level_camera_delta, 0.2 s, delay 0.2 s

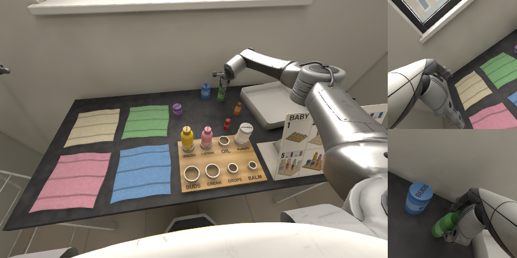R 178 548 735, 0 100 0, 8 0 100, 37, tips 14 22 134, 26 76 136, 7 75 136, -11 44 71. L -511 204 300, 0 100 0, 14 0 -99, 104, tips 9 10 133, 25 -112 135, 7 -113 135, -11 -113 131. Base. Head -8 52. Camera 631, 0 79 61, 100 0 0

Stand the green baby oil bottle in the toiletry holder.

R500500500500500500482t502524494i498487497m500488496r500500495 L500500500500500500500
